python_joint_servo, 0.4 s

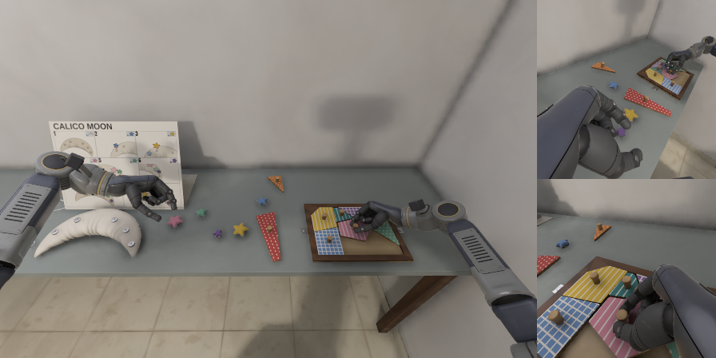R joints 65 54 -74 63 106 -65 -20, 541 -276 788, -16 69 -71, 97 24 1, 3, tips 15 33 125, 16 58 126, 6 43 72, -10 40 64, -21 39 57. L joints 62 69 -68 64 121 -92 -17, 481 262 931, -47 -62 -63, -80 60 0, 17, tips 15 -24 124, 15 -69 125, 6 -44 74, -10 -40 66, -22 -39 59. Torso joints 490. Base. Head 0 41. Camera 118 0 1359, 75 0 -66, 0 -100 0
right.servo_j([1.141, 0.951, -1.293, 1.093, 1.850, -1.140, -0.341])
right.gripper.move(0.003)
right.move_thumb(0.015, 0.033, 0.125)
right.move_index(0.016, 0.058, 0.126)
right.move_middle(0.006, 0.043, 0.072)
right.move_ring(-0.010, 0.040, 0.064)
right.move_little(-0.021, 0.039, 0.057)
left.servo_j([1.076, 1.200, -1.185, 1.122, 2.104, -1.603, -0.292])
left.gripper.move(0.017)
left.move_thumb(0.015, -0.024, 0.124)
left.move_index(0.015, -0.069, 0.125)
left.move_middle(0.006, -0.044, 0.074)
left.move_ring(-0.010, -0.040, 0.066)
left.move_little(-0.022, -0.039, 0.059)
torso.move(0.490)
base.move(0.000, 0.000, 0.000)
head.move(0.000, 0.721)

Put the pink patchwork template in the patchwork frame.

right.servo_j([1.115, 0.958, -1.282, 1.064, 1.858, -1.146, -0.354])
right.gripper.move(0.000)
right.move_thumb(0.015, 0.035, 0.124)
right.move_index(0.016, 0.056, 0.125)
left.move_little(-0.021, -0.039, 0.059)
head.move(-0.002, 0.720)
